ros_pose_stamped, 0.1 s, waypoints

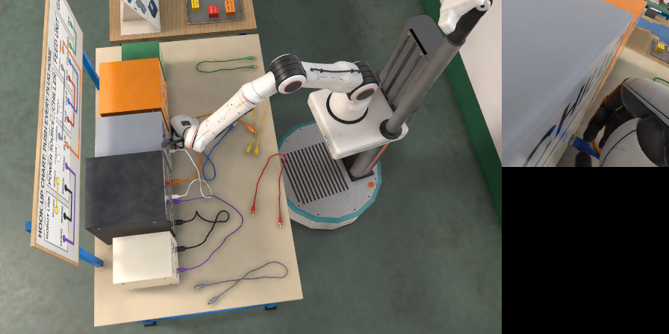R 767 -138 39, 27 -2 -96, -8 -100 0, 5, tips 24 48 154, 25 86 156, 9 61 103, -14 57 91, -31 55 83. Base. Camera 763 695 1683, -15 -35 -93, -94 33 3
pose: {position: {x: 0.7666, y: -0.1383, z: 0.0387}, orientation: {x: 0.990, y: -0.042, z: 0.138, w: 0.005}}
gripper: {position: 0.0047}
thumb: {thumb_x: 0.0243, thumb_y: 0.0477, thumb_z: 0.1544}
index: {index_x: 0.0252, index_y: 0.0862, index_z: 0.1562}
middle: {middle_x: 0.0087, middle_y: 0.0614, middle_z: 0.1032}
ring: {ring_x: -0.0138, ring_y: 0.0569, ring_z: 0.0914}
little: {little_x: -0.0305, little_y: 0.0549, little_z: 0.0828}
base: {forward: 0.0000, left: 0.0000, turn_left: 0.000}

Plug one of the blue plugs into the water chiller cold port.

pose: {position: {x: 0.7663, y: -0.1385, z: 0.0388}, orientation: {x: 0.990, y: -0.042, z: 0.137, w: 0.005}}
gripper: {position: 0.0045}
thumb: {thumb_x: 0.0244, thumb_y: 0.0467, thumb_z: 0.1544}
index: {index_x: 0.0252, index_y: 0.0852, index_z: 0.1562}
middle: {middle_x: 0.0084, middle_y: 0.0618, middle_z: 0.1050}
ring: {ring_x: -0.0139, ring_y: 0.0572, ring_z: 0.0927}
little: {little_x: -0.0299, little_y: 0.0552, little_z: 0.0836}
base: {forward: 0.0002, left: 0.0000, turn_left: 0.000}
